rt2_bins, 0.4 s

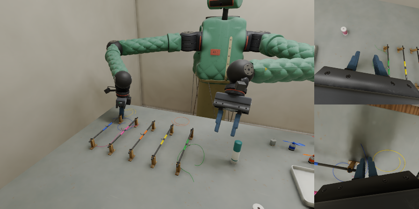R 719 -544 818, 3 -14 -99, -97 -24 0, 10. L 978 -52 960, 58 -19 -79, -31 -95 0, 40. Camera 1506 -152 1304, -87 -21 -44, -22 97 -2

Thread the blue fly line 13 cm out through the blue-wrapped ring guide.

0 127 128 124 128 128 128 232 128 128 128 128 128 128 162
